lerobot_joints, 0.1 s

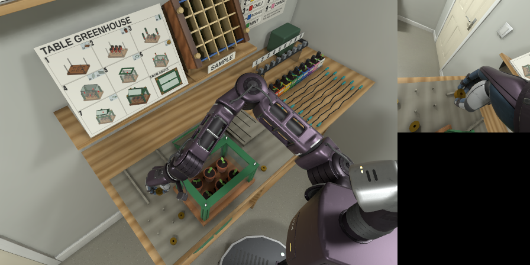R joints 113 27 -116 108 67 -57 78, 528 -16 199, 0 0 -100, 97 24 0, 16, tips 12 24 104, 20 53 106, 5 52 105, -9 35 47, -18 36 42. Torso joints 699. Base. Camera 314 242 926, 19 -57 -80, -94 -33 2
{"j1.pos": 112.7, "j2.pos": 27.1, "j3.pos": -115.9, "j4.pos": 108.0, "j5.pos": 66.8, "j6.pos": -56.5, "j7.pos": 78.0, "grip.pos": 20, "thumb_x.pos": 12.3, "thumb_y.pos": 23.7, "thumb_z.pos": 104.3, "index_x.pos": 20.4, "index_y.pos": 53.0, "index_z.pos": 105.5, "middle_x.pos": 4.9, "middle_y.pos": 52.1, "middle_z.pos": 105.3, "ring_x.pos": -8.5, "ring_y.pos": 35.0, "ring_z.pos": 47.2, "little_x.pos": -18.3, "little_y.pos": 35.5, "little_z.pos": 42.5, "t1.pos": 698.5, "forward.pos": 0.0, "left.pos": 0.0, "turn_left.pos": 0.0}

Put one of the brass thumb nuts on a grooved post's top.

{"j1.pos": 114.3, "j2.pos": 33.2, "j3.pos": -117.4, "j4.pos": 108.5, "j5.pos": 73.3, "j6.pos": -46.8, "j7.pos": 57.6, "grip.pos": 2, "thumb_x.pos": 13.7, "thumb_y.pos": 38.0, "thumb_z.pos": 99.8, "index_x.pos": 18.8, "index_y.pos": 44.7, "index_z.pos": 102.3, "middle_x.pos": 4.7, "middle_y.pos": 45.5, "middle_z.pos": 102.8, "ring_x.pos": -8.7, "ring_y.pos": 34.8, "ring_z.pos": 47.6, "little_x.pos": -18.0, "little_y.pos": 35.5, "little_z.pos": 42.3, "t1.pos": 697.4, "forward.pos": -0.1, "left.pos": -0.1, "turn_left.pos": 0.0}
